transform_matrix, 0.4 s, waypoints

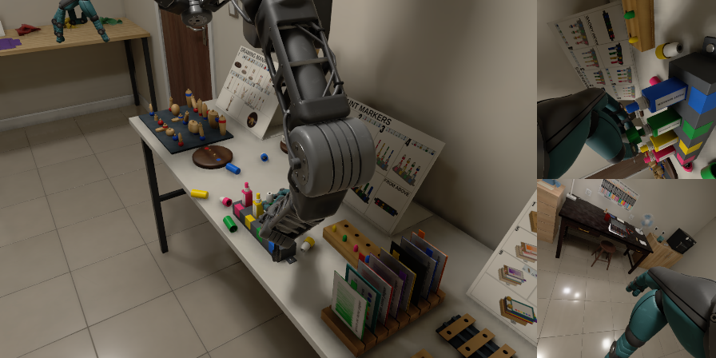R 511 -141 1302, 0 0 -100, 100 0 0, 96, tips 15 -12 123, 23 106 124, 6 106 125, -10 40 66. L 17 85 931, 51 -79 -32, 85 53 3, 18, tips 16 -28 124, 24 -63 125, 6 -59 125, -10 -43 56. Base. Camera 53 982 1585, -2 -84 -54, -100 2 1
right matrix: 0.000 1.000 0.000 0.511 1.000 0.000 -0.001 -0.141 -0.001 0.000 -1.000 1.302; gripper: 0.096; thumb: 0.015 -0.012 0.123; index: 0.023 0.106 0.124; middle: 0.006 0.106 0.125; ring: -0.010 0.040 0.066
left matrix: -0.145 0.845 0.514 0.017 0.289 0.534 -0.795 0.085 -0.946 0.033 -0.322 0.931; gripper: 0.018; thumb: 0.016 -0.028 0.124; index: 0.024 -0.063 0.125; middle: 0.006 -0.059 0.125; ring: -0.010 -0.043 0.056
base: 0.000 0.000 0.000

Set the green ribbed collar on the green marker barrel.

right matrix: 0.001 1.000 0.000 0.511 1.000 -0.001 -0.001 -0.141 -0.001 0.000 -1.000 1.302; middle: 0.005 0.106 0.125
left matrix: -0.187 0.847 0.498 0.018 0.356 0.531 -0.769 0.083 -0.916 0.034 -0.401 0.922; gripper: 0.003; thumb: 0.017 -0.046 0.119; index: 0.023 -0.056 0.123; middle: 0.005 -0.050 0.122; ring: -0.010 -0.044 0.056
